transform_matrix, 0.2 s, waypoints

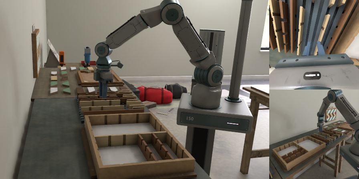R 226 -493 93, 0 0 -100, 70 72 0, 21. Base. Camera 1538 -55 502, -94 -20 -26, -22 97 5
matrix: -0.717 0.698 -0.002 0.226 0.698 0.717 0.000 -0.493 0.001 -0.001 -1.000 0.093; gripper: 0.021
base: 0.000 0.000 0.000

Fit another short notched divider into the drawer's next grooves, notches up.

matrix: -0.522 0.853 -0.008 0.143 0.853 0.522 -0.003 -0.554 0.002 -0.008 -1.000 0.087
